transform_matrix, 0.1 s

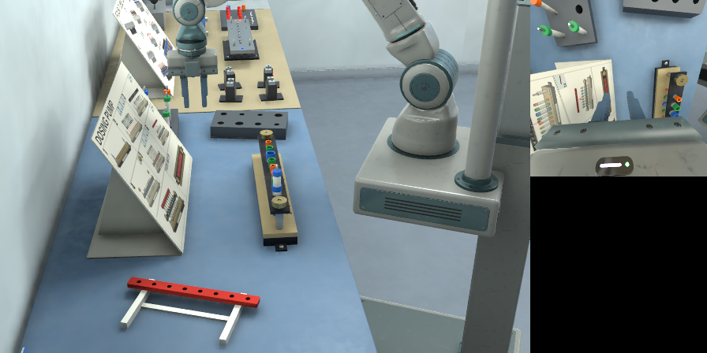R 573 136 181, -1 0 -100, -91 -41 1, 30. Base. Camera -135 1564 844, 31 -82 -48, -94 -35 -1
matrix: 0.413 -0.911 -0.007 0.573 -0.911 -0.413 0.000 0.136 -0.003 0.006 -1.000 0.181; gripper: 0.030
base: 0.000 0.000 0.000

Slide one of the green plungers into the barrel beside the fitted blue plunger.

matrix: 0.412 -0.911 -0.001 0.619 -0.911 -0.412 -0.001 0.106 0.000 0.002 -1.000 0.174
